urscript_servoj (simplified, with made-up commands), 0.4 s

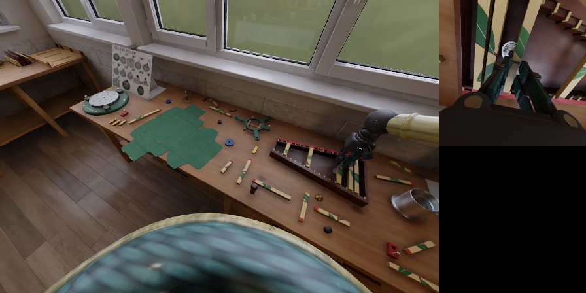R joints 127 58 33 108 -78 -63 -128, 683 -422 796, -1 -1 -100, 25 97 -1, 19. Torso joints 547. Base. Head 15 49. Camera 126 19 1392, 63 17 -76, 26 -97 0
servoj([2.2107, 1.0100, 0.5845, 1.8806, -1.3624, -1.0965, -2.2360])
rq_move(212)
set_torso([0.547])
set_base([0.000, 0.000, 0.0000])
set_head([0.2609, 0.8592])

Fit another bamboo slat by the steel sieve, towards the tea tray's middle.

servoj([2.2687, 1.0044, 0.5821, 1.9715, -1.3604, -1.1152, -1.9469])
set_base([0.000, 0.000, -0.0002])
